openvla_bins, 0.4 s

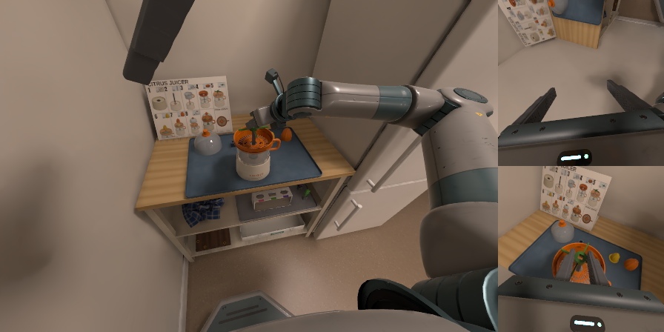R 17 -154 606, -40 -1 92, 85 -37 37, 31. L -136 -168 191, -69 31 65, 26 95 -17, 128. Base. Head -12 45. Camera 569, 0 -70 -71

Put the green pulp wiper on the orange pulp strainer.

129 136 137 126 129 126 0 128 128 128 128 128 128 255 128 128 128 128 128
